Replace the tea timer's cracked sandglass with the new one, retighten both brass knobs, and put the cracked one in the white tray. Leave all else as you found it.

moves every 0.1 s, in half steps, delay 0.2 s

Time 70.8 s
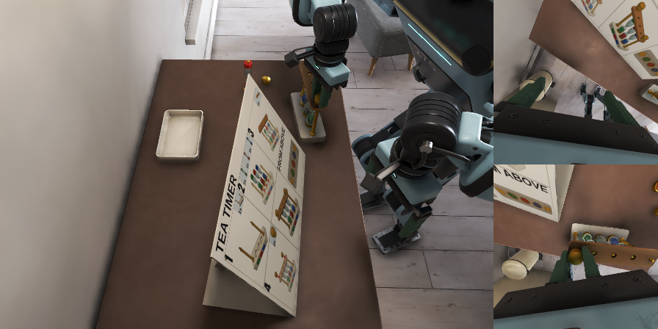C554 R542669422500600500448500585025e530616498 L561656340500600500466500594110e633616316

R500502498500390498500
R500502498500390498500
R500502498500390498500
R500502498500390498500e498510498
R502502498500390498500
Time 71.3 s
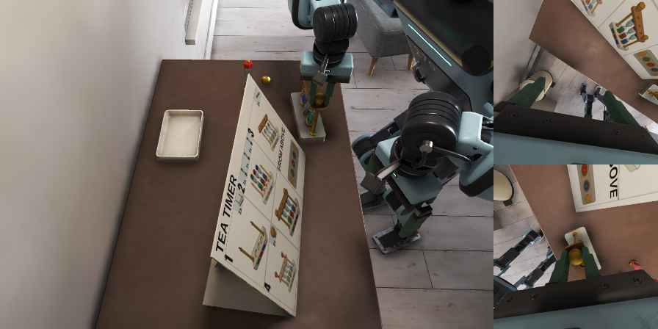C554 R542669422500600500400500501025e529621498 L561656340500600500466500594110e633616316

R502502498500390498500
R502502498500390498500
R502502498500390498500
R502502498500388498500
R502502500500388498500
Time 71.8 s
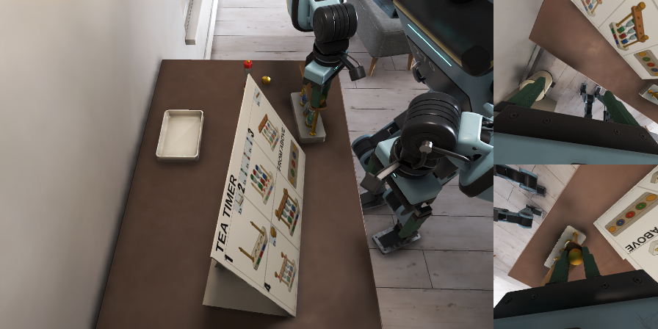C554 R542669422499600500447500415025e529625497 L561656340500600500466500594110e633616316

R502502500502390498500e501506496
R502502500502390498500
R502502500500390500500
R500502500500390500500
R500502500500390498500
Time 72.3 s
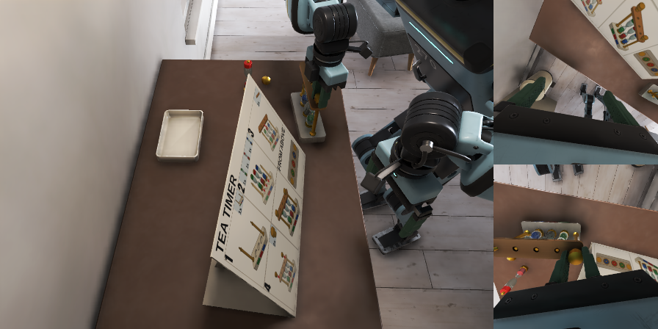C554 R542669422500600500535500406025e528628497 L561656339500600500466500594110e633615316

R500502500502398498500
R502498500500434500500e500494498
R502496500
hold
R500496500
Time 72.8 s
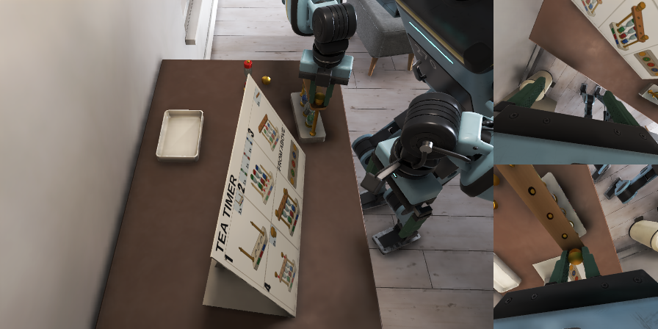C554 R542669422500600500598500478025e528630496 L561656340500600500466500594110e633616316

R500498500
hold
hold
R491482507500510500500
R476468517500524500500e500474518 Le500500500
R453466534500548500500e500454542 Le500500500
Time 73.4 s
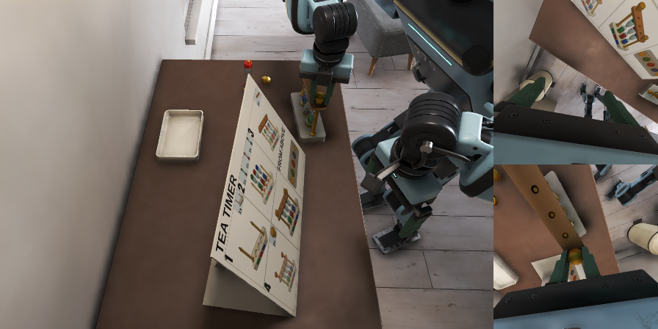C554 R542668422500600500598500479025e528629496 L561656339500600500466500594110e633616316

R435476550500570500500e501456555
R426492557500584500500e498480558
R428512553500590500500e497500554
R437540546502590500500e496518548
R446564539502586500500e495526538
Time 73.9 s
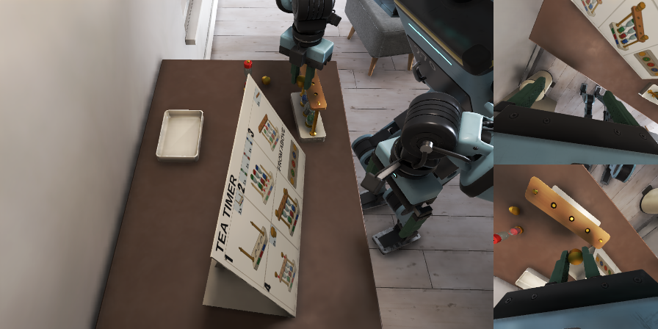C554 R529662432500600500576500435025e528621508 L561656340500600500466500594110e633616316

R455580534500584502500
R460580531500582502500
R460582529500580500500
R460584529500580500500
R464582528500572502500
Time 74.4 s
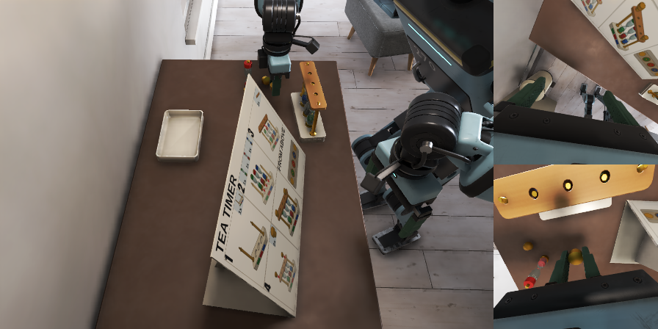C554 R515678442500600500506500400025e527629518 L561656340500600500466500594110e633616316

R471578522500562502500
R482560514500538500500
R493540505500514500500
R500522500
R502514498
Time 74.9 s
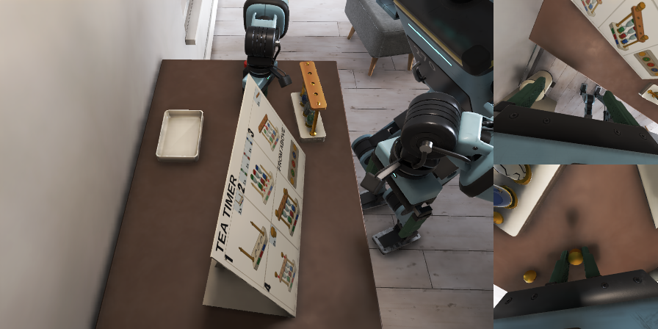C554 R506699448501600500449500414025e526639522 L561656340500600500466500594110e633616316

hold
hold
hold
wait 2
R500502500
R500504500
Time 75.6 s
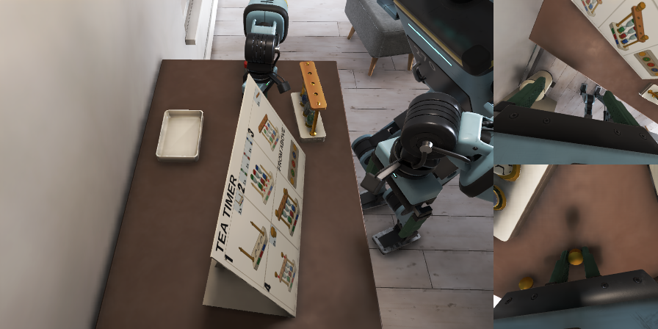C554 R506703448500600500448500414025e526641522 L561656340500600500466500594110e633616316

R500508502
R500508500
R500500500
hold
hold
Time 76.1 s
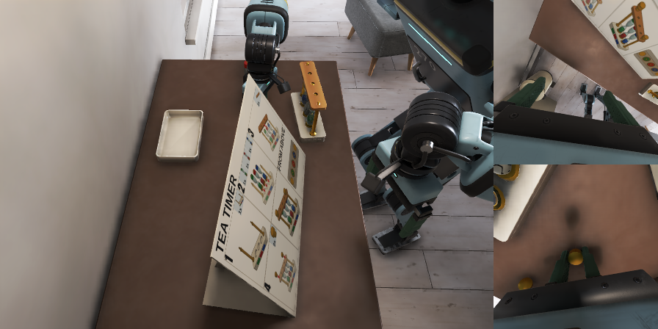C554 R506703448500600500448500414025e526641522 L561656340500600500466500594110e633616316

hold
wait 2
R500500500500500500517
hold
hold
R500496500
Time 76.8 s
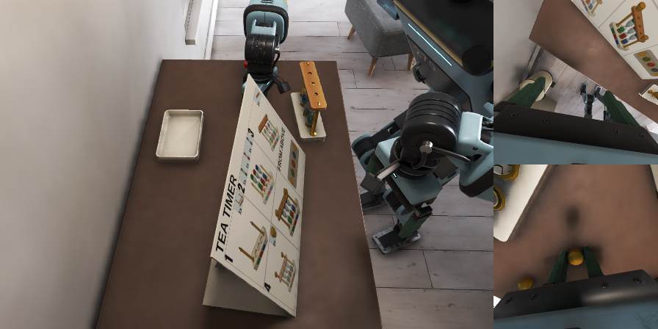C554 R506703448500600500448500414037e526641522 L561656340500600500466500594110e633616316

R500480500
R502460500500502500516
R510440497500514500500
R523426495500526500500
R531418492500536500500
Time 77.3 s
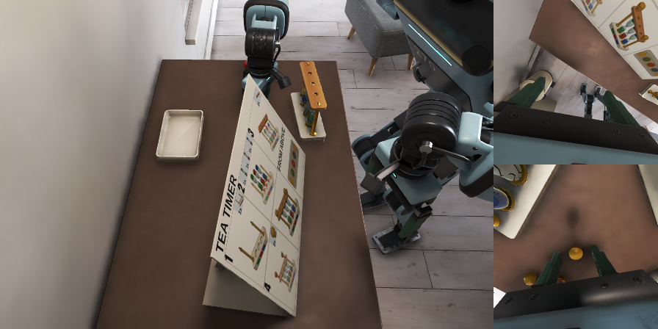C554 R507697448500600500447500415058e526639522 L561656340500600500466500594110e633616316

R538414491500540500500
R540414491500542500500
R540414491500544500500e507448493 Le500500500
R543416492502546500500e508448489
R550424488502546500500e510448489
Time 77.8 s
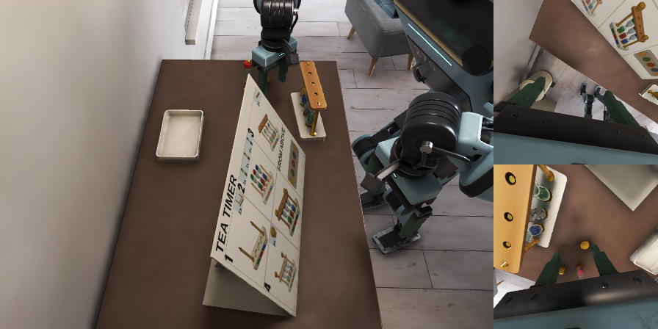C554 R516675446500600500421500439058e527629522 L561656339500600500466500594110e633616316

R565450484500548500500
R577476482500550500500
R575498484500542498500
R560508488500530498500
R540510491500520500500
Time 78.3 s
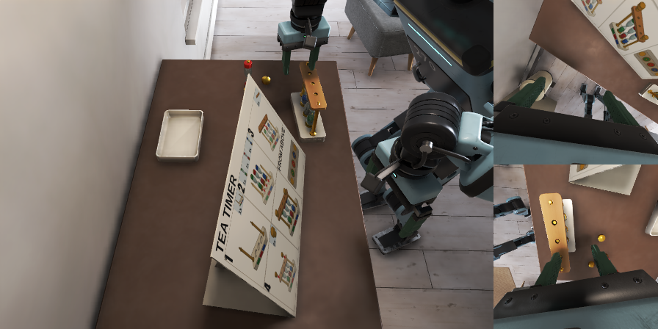C554 R532661443499600500402499478058e529617519 L561656340500600500466500594110e633616316

R525508495500512500500
R512504498
hold
hold
hold
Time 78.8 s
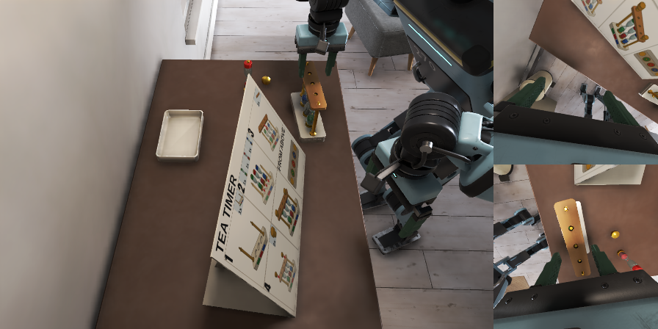C554 R540663441500600501400500491058e529616517 L561656340500600500466500594110e633616316

hold
R500520500 Le500510500
R500540500
R500544502
R498532500498498500500
R500522500
R500508500500500500475
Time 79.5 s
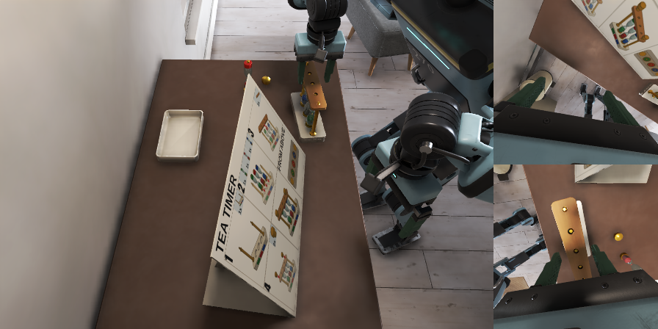C554 R540669441500600500400500491058e528620517 L561656339500600500466500594110e633617316

hold
hold
R500500500
hold
hold
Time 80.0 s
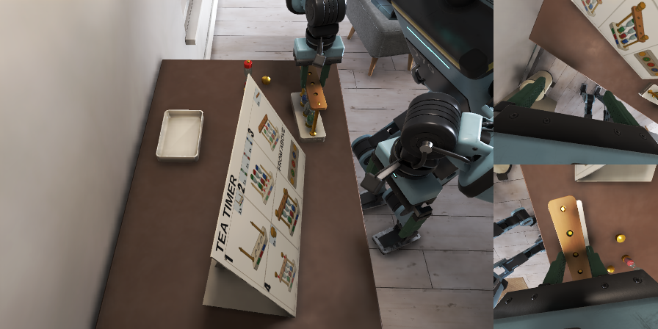C554 R540672441500600500400500491039e528622517 L561656340500600500466500594110e633617316

R500488500
R500474500
R500466500
R494466503500502500500
R465472520500510500500
R435478536500518500500
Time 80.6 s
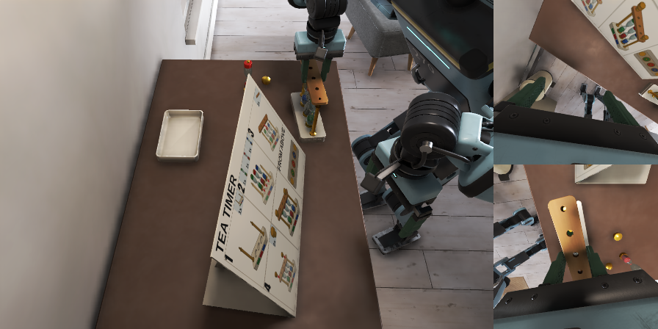C554 R540667441500600500400500491039e528620517 L561656340500600500466500594110e633617316

R415486547500524500500
R409494548500524500500e506500543
R409498550502526500500
R409498550502526502500
R408500552500526502500
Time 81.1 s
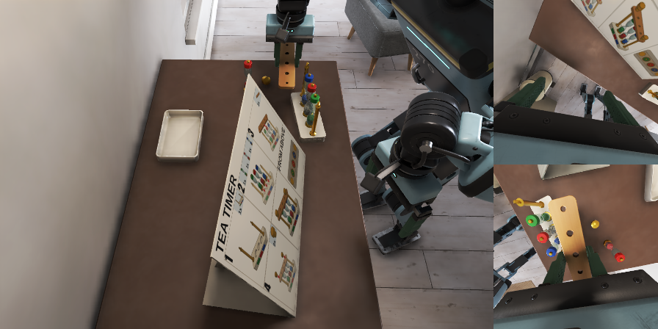C554 R521662451501600500400501509039e529620526 L561656340500600500466500594110e633617316

R406504552500526500500
R409512550500526500500
R411522549502528502500
R415536547502528502500
R420550544500528502500
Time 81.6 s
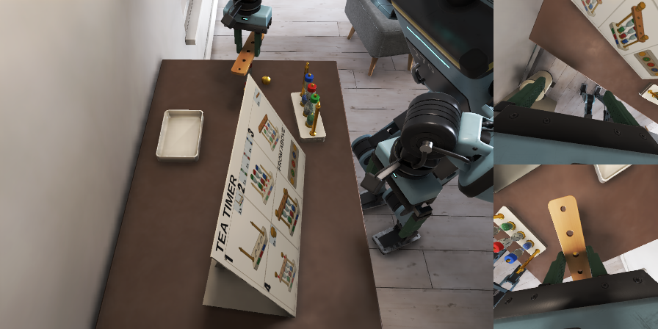C554 R496664465501600500406501533039e530622533 L561656340500600500466500594110e633617316

R426564539500526502500
R433572535500526502500
R439576532502524500500
R446578529500522500500
R463580519500514502500e495530491
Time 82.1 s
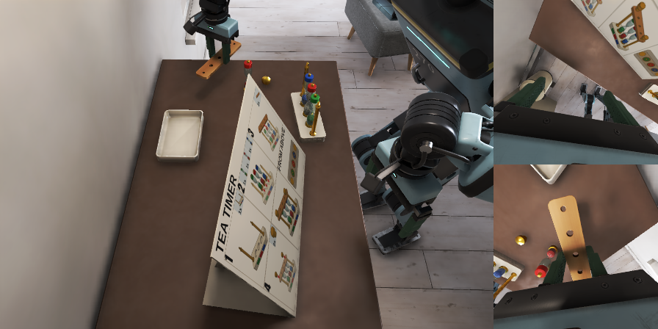C554 R476679476501600500417501556039e529630532 L561656340500600500466500594110e633617316

R481576510500508502500
R494564501
R500552498
R500534498
R500520498
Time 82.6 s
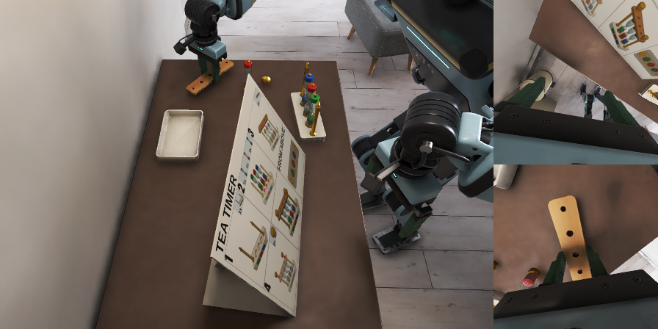C554 R469698480500600500423500564039e527638530 L561656340500600500466500594110e633617316

R500508498
hold
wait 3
R500502500
R500506500
R500508500
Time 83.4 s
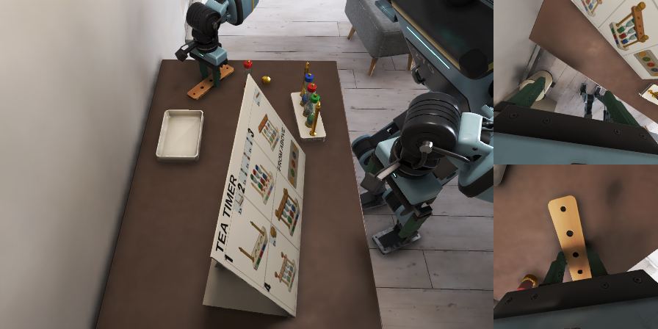C554 R469702479500600500423500564039e527641529 L561656340500600500466500594110e633617316

R500508500
R500508500
R500500500
hold
hold
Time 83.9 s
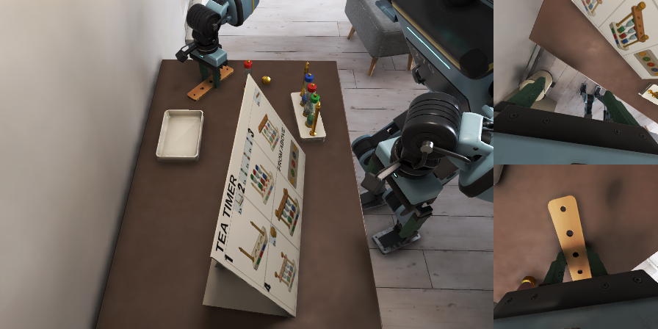C554 R469703479500600500423500564039e527641529 L561656340500600500466500594110e633617316

hold
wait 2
R502500502500500500517
hold
R500500500
R500498498
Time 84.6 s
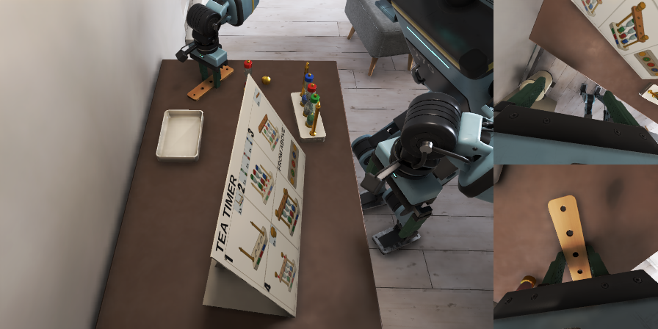C554 R469703480500600500423500564049e527641530 L561656339500600500466500594110e633617316

R500486500
R500470500
R502450498
R504436497500498500486
R520426488500490500500
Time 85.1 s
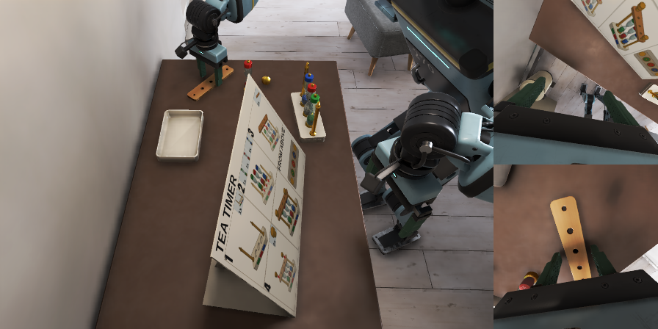C554 R469700480500600500423500564056e527640530 L561656340500600500466500594110e633617316

R537422481500484500500
R548420474500480500500
R552420471500478498500
R555422467500476498500
R559426465500476500500
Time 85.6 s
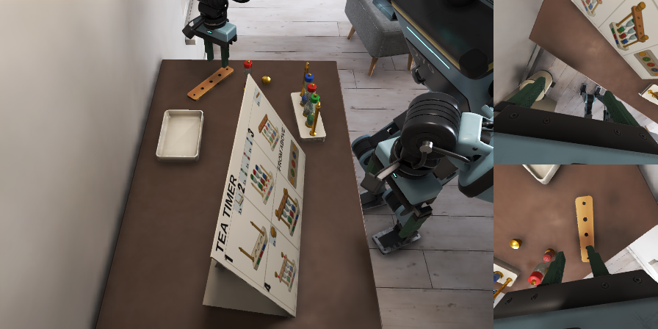C554 R477679475500600500416500553042e528631533 L561656340500600500466500594110e633617316

R568436463500474500500e508464501
R574448459500474498500
R580466456500474498500
R585480453500476500500
R587490451500476500500
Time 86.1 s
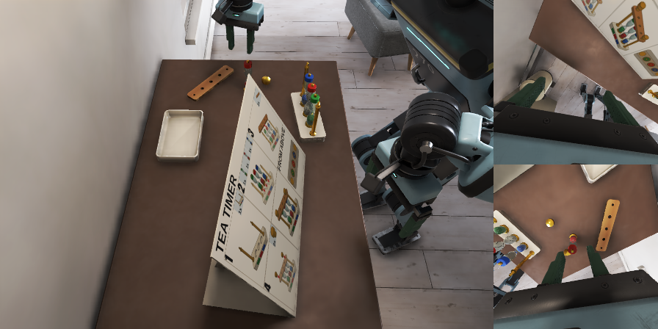C554 R493663466500600500406500535042e530622533 L561656340500600500466500594110e633617316

R587498451500476498500
R587506451500476498500
R587510451500476498500e497490475
R587516453498476500500
R585518455498478500500
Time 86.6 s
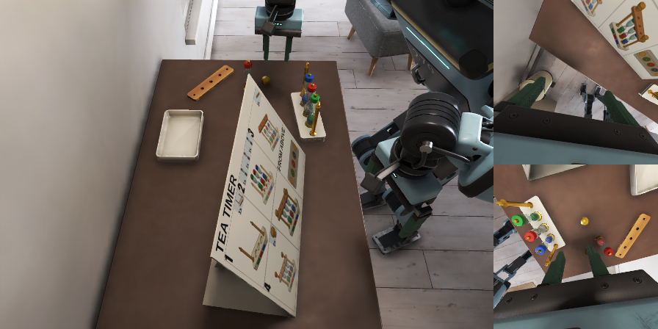C554 R519661453499600501401499510042e530620528 L561656340500600500466500594110e633617316

R574518459500482498500
R559514467500484498500
R539510479500488500500
R522506489500494500500
R509502493
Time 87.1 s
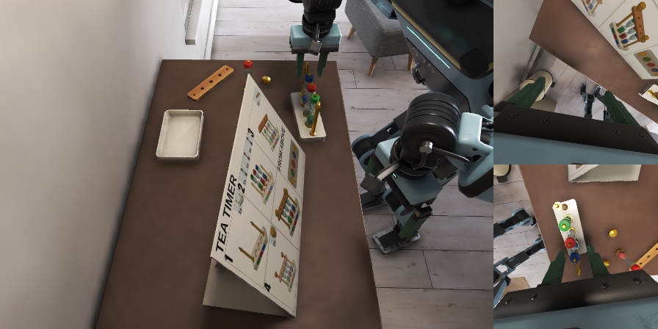C554 R539665442500600500400500492042e529619519 L561656339500600500466500594110e633617316

hold
R500500500
hold
hold
hold
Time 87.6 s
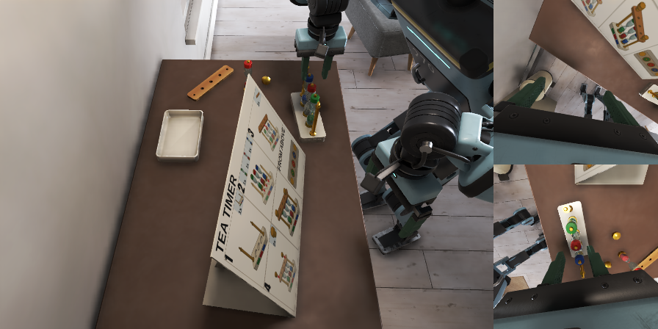C554 R540665441500600500400500491042e529619517 L561656339500600500466500594110e633617316

R500514500
R500530500
R500542500
R500548500
R500550502
R500546500e496520501
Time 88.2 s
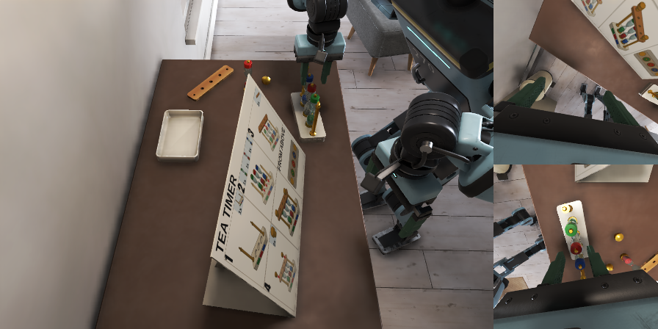C554 R540671441500600500400500491042e528622517 L561656340500600500466500594110e633617316

R500528500e498510500
R500510500498500500478e500504500
Re502496502
R500500500500500500500
hold
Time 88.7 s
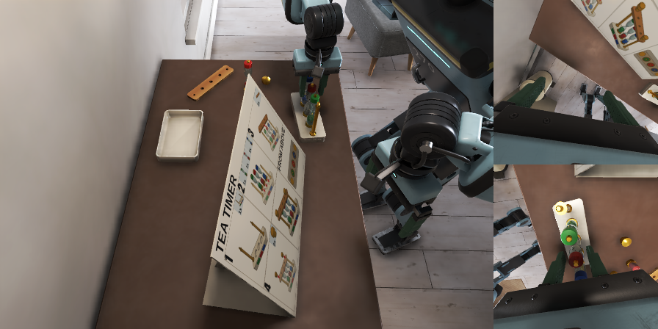C554 R540680441500600500400500491032e527626517 L561656339500600500466500594110e633617316

hold
hold
R500478500
R500454500
R500424500
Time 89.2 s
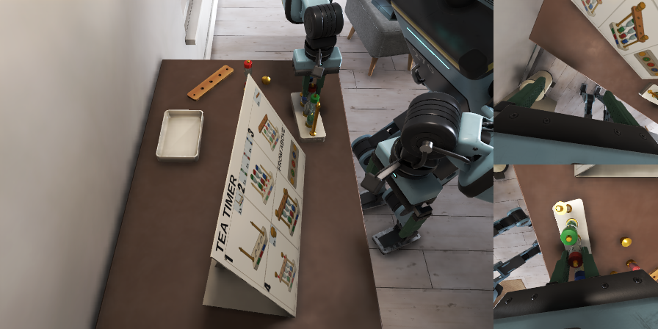C554 R540680441500600500400500491023e527625517 L561656340500600500466500594110e633617316

R500404500
R492394501
R479398503
R453416508
R423442514
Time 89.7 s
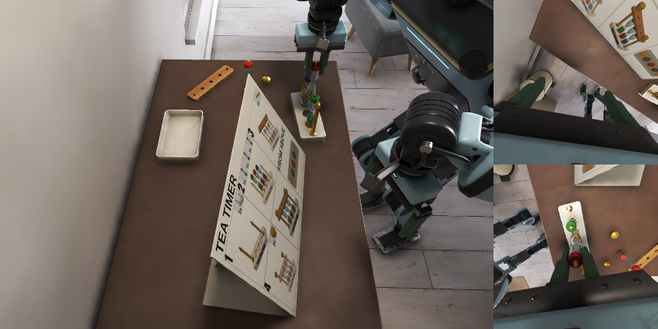C554 R540660441500600500400500491023e529616517 L561656340500600500466500594110e633617316

R403472519e501496506
R396496521e499504508
R397516519
R399534519
R405552518
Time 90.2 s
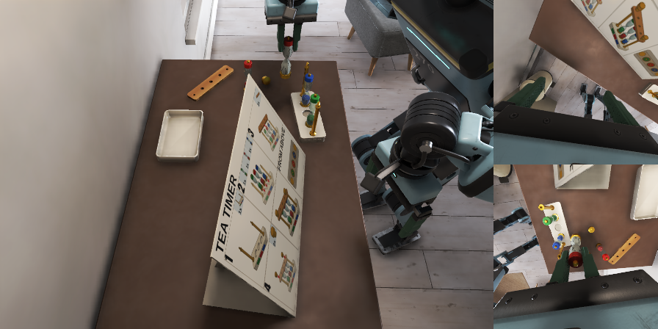C554 R520646445500600500400500491023e531613518 L561656340500600500466500594110e633617316

R413566517
R423580514
R432586511
R436590510
R442586510
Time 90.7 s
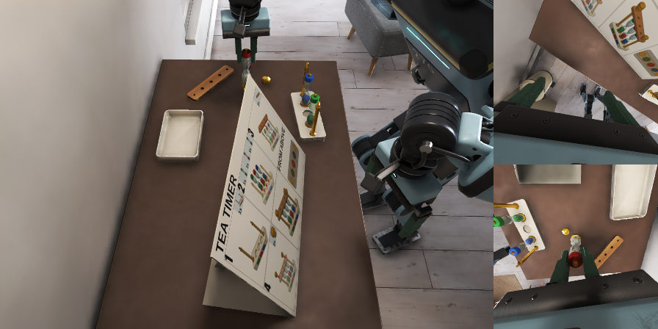C554 R495660449500600500400500491023e528622517 L561656340500600500466500594110e633617316

R463572507
R484552502
R496532499
R498516500500500500500
R500508500
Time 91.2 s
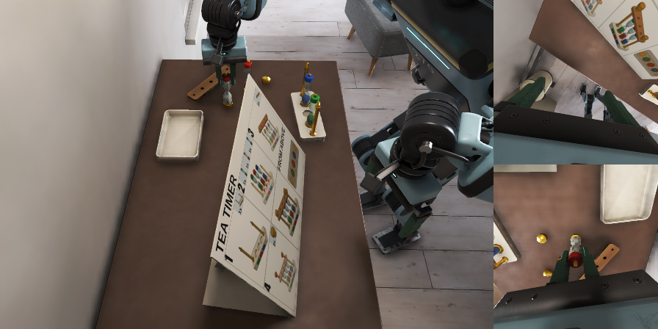C554 R483680451500600500400500491023e526632515 L561656340500600500466500594110e633617316

hold
hold
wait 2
R500502500
R500504500
R500508500
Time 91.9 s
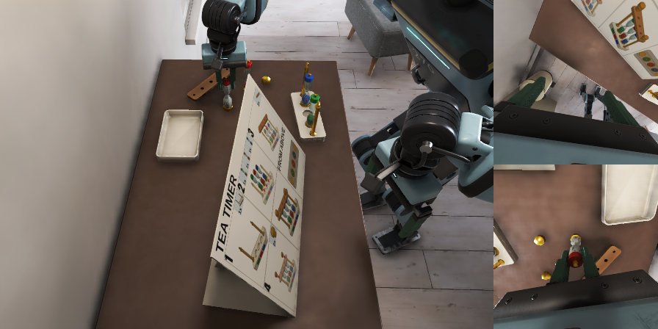C554 R483682451500600500400500491023e526633515 L561656340500600500466500594110e633617316

R500508500
R500508500
R500500500
hold
hold
hold
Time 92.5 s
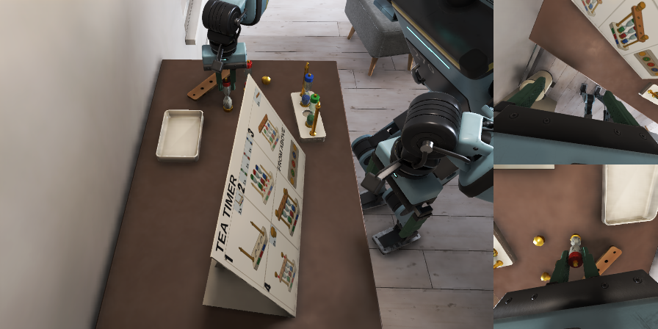C554 R483683451500600500400500491023e526634515 L561656340500600500466500594110e633617316

hold
hold
R500500500500500500521
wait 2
R500496500
R500478500
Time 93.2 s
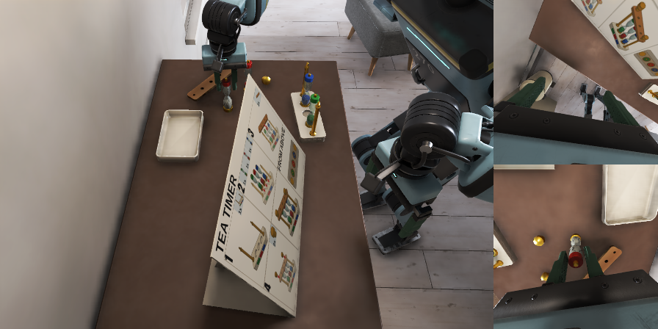C554 R483683451500600500400500491038e526634515 L561656340500600500466500594110e633617316

R502458502
R512448514
R524450531
R542460552500500500503
R556470568
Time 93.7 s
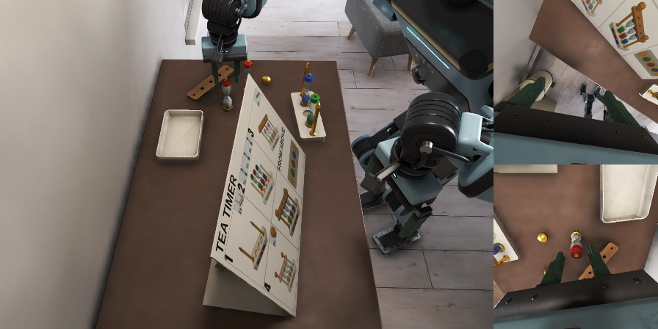C554 R484676452500600500400500491044e526630517 L561656339500600500466500594110e633617316

R554478566
R544484552
R530490534
R517492520
R507496509
